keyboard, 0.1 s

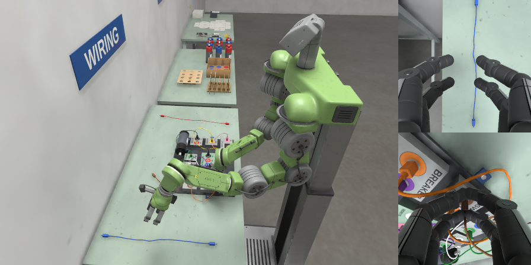R 63 1060 998, -19 95 24, -76 2 -65, 0, tips 18 -1 145, 18 7 146, -18 7 146, -18 -8 147. L -177 883 677, -40 91 3, 9 0 100, 30, tips 18 23 147, 18 -23 147, -18 -23 147, -18 23 146. Base. Camera 1925, 0 59 81, 100 0 0

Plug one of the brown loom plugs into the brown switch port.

R> f2
